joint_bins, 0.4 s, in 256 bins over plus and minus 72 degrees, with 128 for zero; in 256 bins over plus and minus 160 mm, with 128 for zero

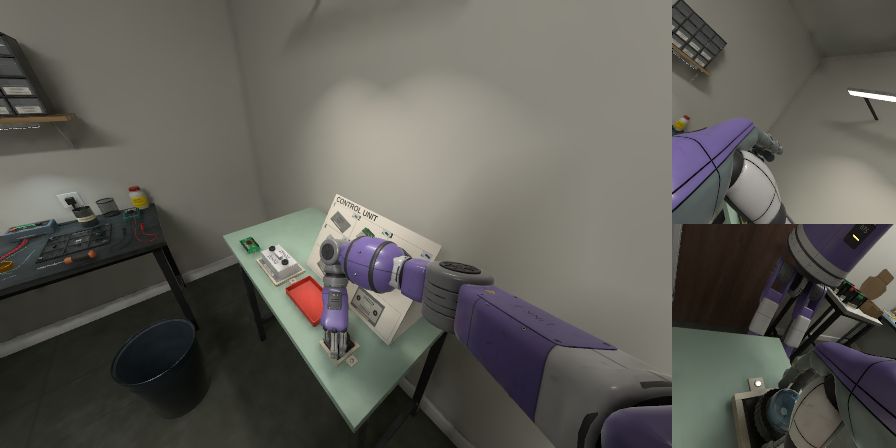R joints 82 24 -76 51 98 -100 -130, 472 -161 41, 1 1 -100, -91 41 0, 61, tips 15 9 124, 23 85 126, 7 85 125, -10 40 66. L joints 29 35 32 111 97 -58 30, 479 310 409, 36 -92 -13, -89 -31 -34, 96, tips 15 12 123, 21 -106 124, 4 -106 125, -13 -107 122. Torso joints 487. Base. Head -20 30. Camera 141 -31 584, 81 -30 -50, -34 -94 0

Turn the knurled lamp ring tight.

132 123 119 124 125 123 109 163 128 128 128 128 128 128 128 128 128 128 128 128 128 128 128 128 128 128 128 255 128 128 128 128 128 128 128 128 128 128 128 128 128 128 128 128 128 128
